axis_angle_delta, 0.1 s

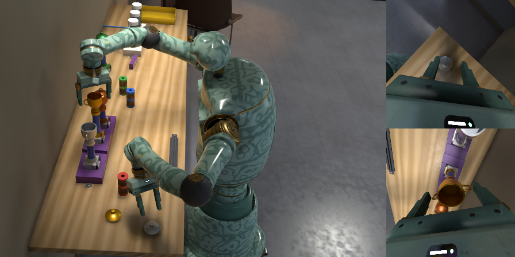R 578 4 260, 0 0 -100, 87 50 0, 102. L 329 412 115, -25 44 -86, 87 50 1, 50. Base. Camera 289 1364 1259, -6 -77 -63, -100 0 9

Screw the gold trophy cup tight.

right position: 0.1 0.0 0.0; rotation: 0.01 0.00 1.00 28.3
left position: 0.0 0.0 0.0
base: 0.0 0.0 0.0
